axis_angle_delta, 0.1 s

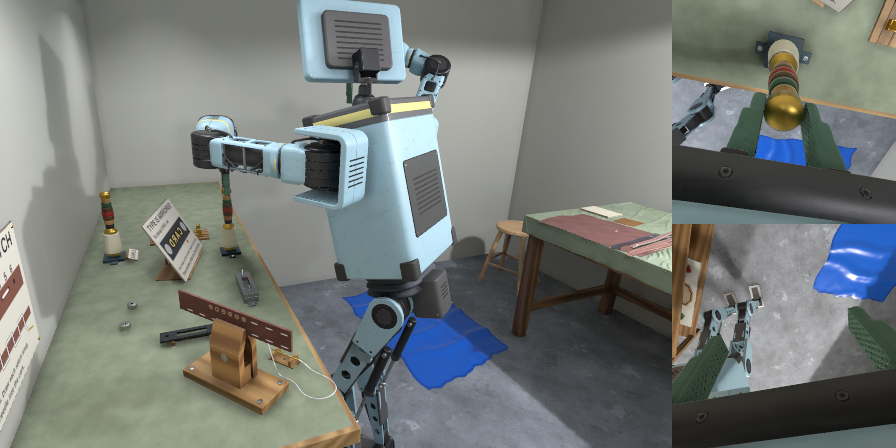R 326 -427 543, 0 0 -100, 0 -100 0, 110. L 565 62 243, 1 -1 -100, 80 -60 1, 33. Base. Camera -532 1085 625, 50 -80 -33, -84 -54 2

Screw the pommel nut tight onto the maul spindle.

right position: 0.0 0.0 0.0
left position: 0.0 0.0 -0.1; rotation: -0.03 0.00 -1.00 0.5; gripper: 2.0
base: 0.0 0.0 0.0
